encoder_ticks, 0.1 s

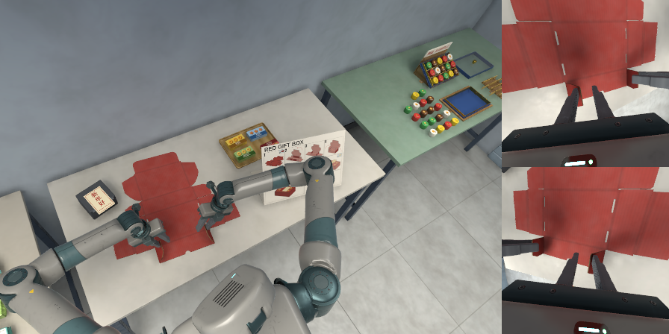R joints 82 37 -110 110 79 -49 75, 532 -92 83, 1 34 -94, -1 -94 -34, 35. L joints 70 38 -94 109 76 -61 71, 531 82 83, 0 -35 -94, 0 -94 35, 34. Torso joints 785. Base. Camera -24 122 1438, 47 -32 -83, -40 -91 12
2978,2474,793,3300,2950,1488,2896,35,2843,2482,982,3293,2910,1353,2861,34,785,0,0,2048

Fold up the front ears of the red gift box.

3001,2447,791,3233,2997,1432,2846,35,2874,2455,974,3228,2933,1299,2828,34,785,0,0,2048
